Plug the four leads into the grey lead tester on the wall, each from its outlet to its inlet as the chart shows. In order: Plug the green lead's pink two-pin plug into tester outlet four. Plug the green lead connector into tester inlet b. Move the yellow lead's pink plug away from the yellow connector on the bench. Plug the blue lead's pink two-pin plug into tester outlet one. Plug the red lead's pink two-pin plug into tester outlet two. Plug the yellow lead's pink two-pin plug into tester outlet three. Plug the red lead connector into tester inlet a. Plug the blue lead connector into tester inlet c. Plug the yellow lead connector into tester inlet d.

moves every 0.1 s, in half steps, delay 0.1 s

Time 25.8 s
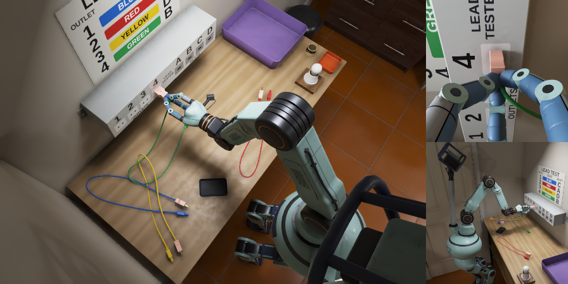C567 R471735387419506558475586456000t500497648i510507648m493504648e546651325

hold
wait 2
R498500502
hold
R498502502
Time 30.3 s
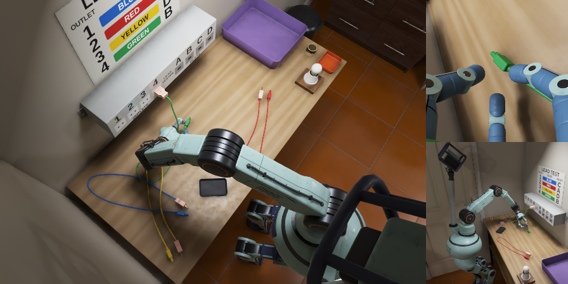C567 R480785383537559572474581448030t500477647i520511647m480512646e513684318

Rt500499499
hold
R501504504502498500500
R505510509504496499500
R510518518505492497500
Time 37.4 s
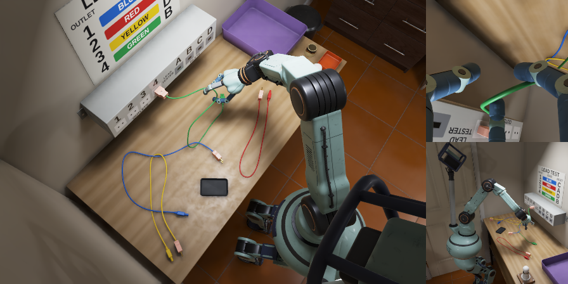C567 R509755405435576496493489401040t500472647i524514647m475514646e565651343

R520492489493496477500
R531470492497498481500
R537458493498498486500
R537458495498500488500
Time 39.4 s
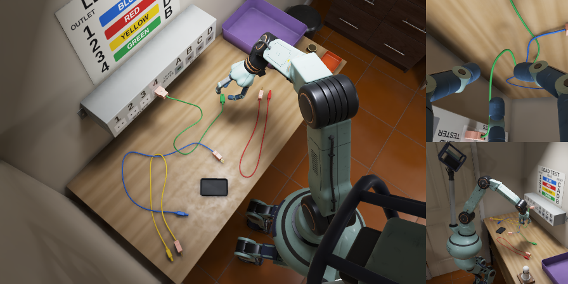C567 R522744402452587491493486401040t500472647i524514647m475514646e569645334

R500504502497508504500t500503499i496497499m504498499
R499508504493516507500t500511496i486492494m514492494
R501512504488524512500t500505498i494496498m506497498
R501514506483532518500t500513495i485491493m515492493
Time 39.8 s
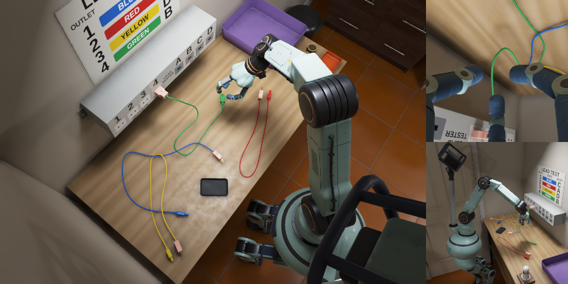C567 R522746403445583493480479404022t500479644i515509643m484509643e569645336

R501518508481540521500t500495502i506504503m494503503
R499522508478544523500m493504504
R499524508476546525500t500492504
R499522508474548525500
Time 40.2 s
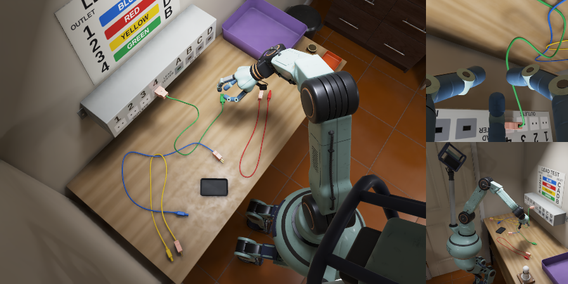C567 R521749405431573500459461418031t500476646i520512646m480512646e571647339

R501522510474548525500i502501501
R501522508475546523500
R499522508477546523500
R497522508476548525500
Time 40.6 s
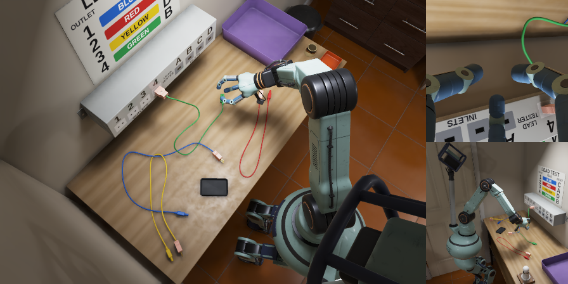C567 R520754407422561513443438446034t500475647i522513647m478512647e572649342

R497522508474548525500
R499520506475546523500
R499520506475546523500
R499522508475546523500
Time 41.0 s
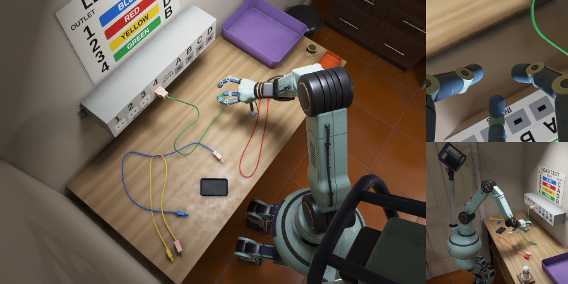C567 R520758409420551530442421481034t500475647i522513647m478512647e570651345

R499522508475546523500
R497522508477548523500
R499522506477548523500
R499524506477548523500
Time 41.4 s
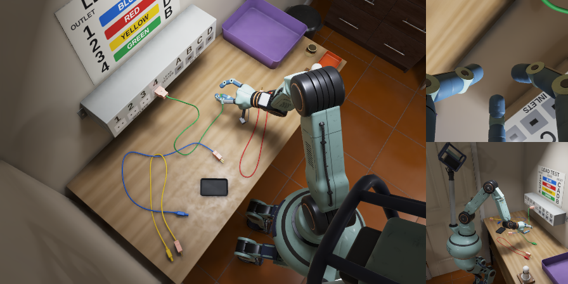C567 R520763412427545551459411519034t500475647i522513647m478512647e566654346

R499524506476548525500
R497522506476548525500
R499522504476548525500
R499522504478548523500
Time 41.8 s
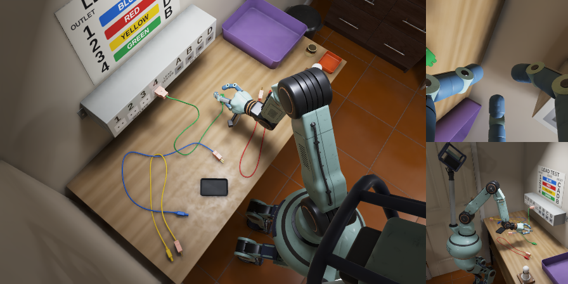C567 R520768414440544567487412546034t500475647i522513647m478512647e559657346

R499524504478550523500
R500524502480550525500
R502524502482548526500
R502524502482548526500
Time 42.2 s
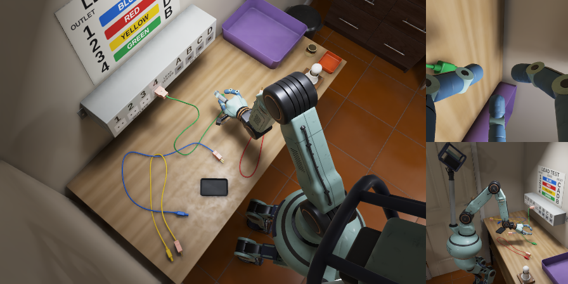C567 R520773414456545578518419556034t500475647i522513647m478512647e551660344

R502524500482550526500
R502526500482550528500
R502526500482548528500
R502526498484548528500
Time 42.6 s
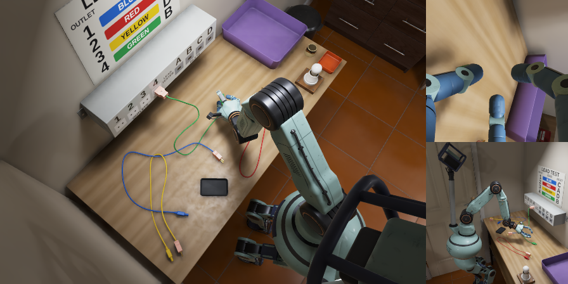C567 R522779415477549584553435554034t500475647i522513647m478512647e544663342

R502524498486548526500
R502524498486546526500
R502522498487540522500
R500516498490530517500
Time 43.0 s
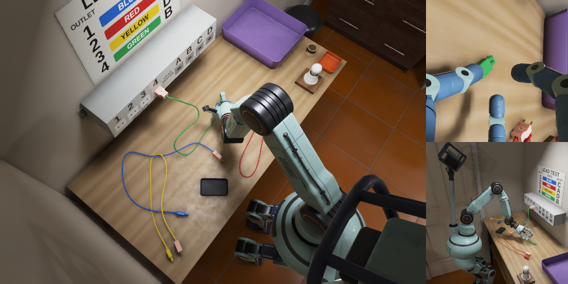C567 R523784414496556583582454535034t500475647i522513647m478512647e539666340

R500512500492522513500
R500508500495514509500
R500504500497508504500
hold
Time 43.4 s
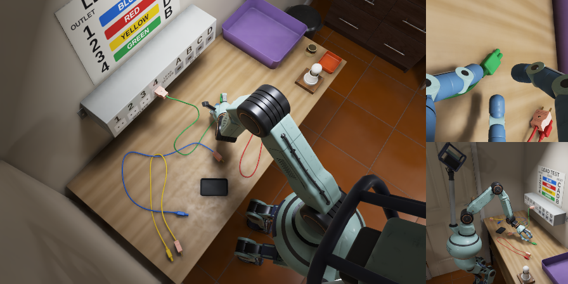C567 R523786414501559581587460529034t500475647i522513647m478512647e538667339

R502500500500500500500
hold
hold
R500508512504498501500
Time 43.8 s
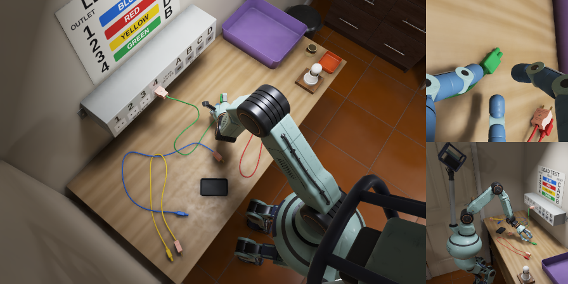C567 R523786415500559581587460528034t500475647i522513647m478512647e538667339

R503516525508494499500
R503524533510492499500
R503526537508494499500
R501526533
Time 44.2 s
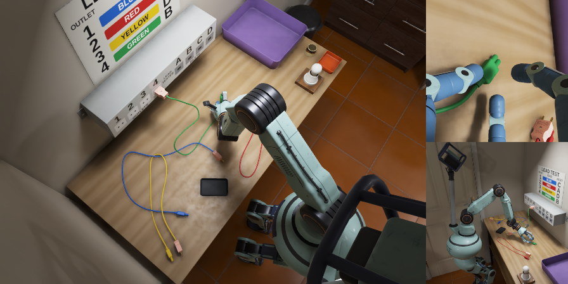C567 R523791421497554584586458530034t500475647i522513647m478512647e537673345

R498520526502498500500
R500514516
R501510510
hold
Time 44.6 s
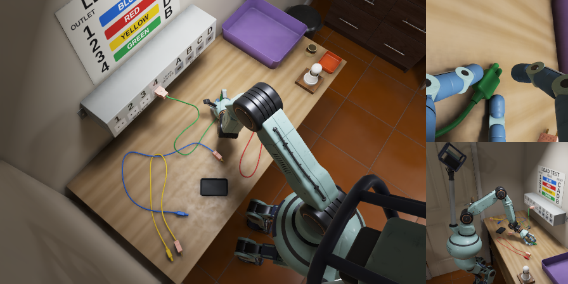C567 R523794425497553585585458530034t500475647i522513647m478512647e537677348

hold
Rt500507500i495497500m506497500
Rt500504499i498498499m502499499
Rt500507497i491495496m509495496
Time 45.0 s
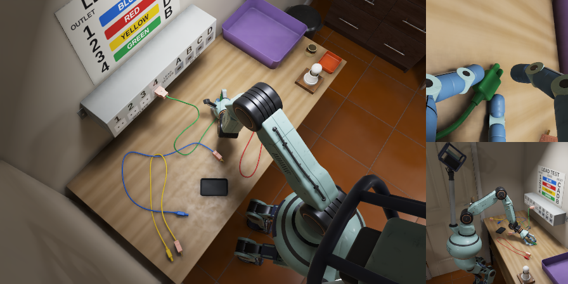C567 R523794425497553585585458530027t500479647i519511647m481511647e537677349

Rt500505500i495497500m505497500
Rt500499501i498499501m499500501
R500502500t500498501i499499502
Ri497498501
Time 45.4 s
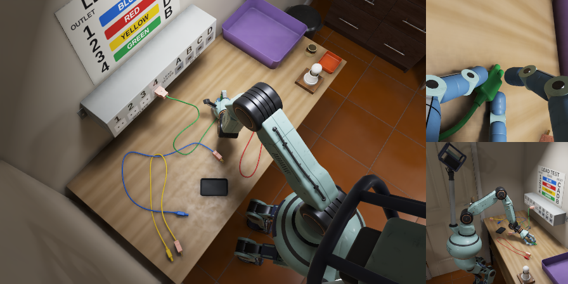C567 R523794425497553585585458530024t500479647i515509647m482511647e537677349

Rt500503499i499499500m502498499
Rt500509497i492496496m510494496
Rt500514494i487492491m517490491
Rt500516493i484491489m520488489
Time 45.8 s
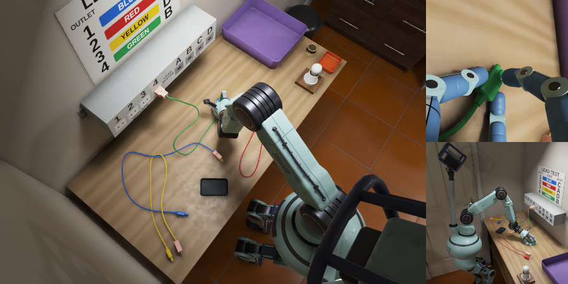C567 R523794425497553585585458530015t500482646i508505643m485512646e537678349

Ri489493492m517486489
Ri495497497m513483490
R500502500t500514493
Rt500510495i501501501m507485494
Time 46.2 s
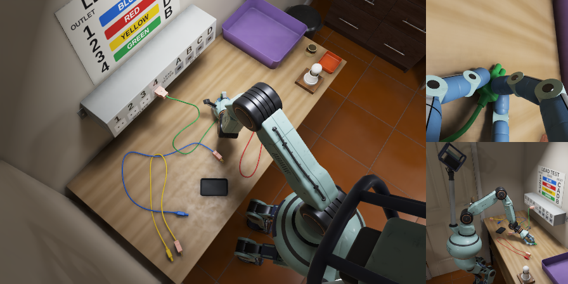C567 R523795425497553585585458530009t500483646i502501639m487512645e537678349

hold
Ri501502502m507485494
Ri499500500
hold
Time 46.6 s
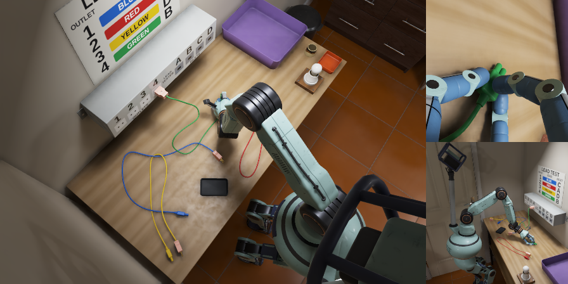C567 R523795425497553585585458530010t500482646i503502641m486512646e537678349

hold
R500484500t500512495i498499499m509484493
R500464500t500513494
R500442500500496502500i498499499m509483492
